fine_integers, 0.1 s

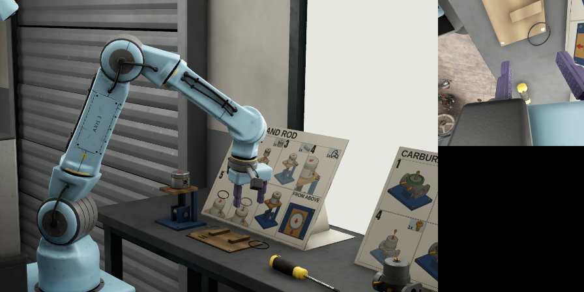R 397 -238 125, 4 17 -98, 99 -13 1, 59. Camera -719 -1497 563, 63 76 -18, 77 -64 1
39675,-23823,12496,-22739,-19968,-2159,5908

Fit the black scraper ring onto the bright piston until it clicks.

40793,-24471,10336,-21589,-21684,-1779,5908
